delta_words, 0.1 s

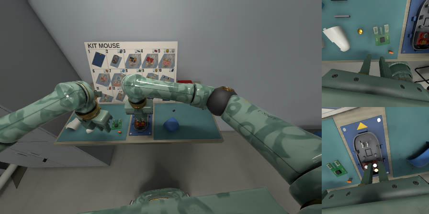R -88 443 284, 0 100 0, 100 0 2, 16. L -248 429 225, 1 100 0, 97 -1 -23, 24. Base. Head -6 51. Camera 486, 0 77 63, 100 0 0

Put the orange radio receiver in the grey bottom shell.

R right 9 up 6 away 4 ccw 6 L right 0 B500500500
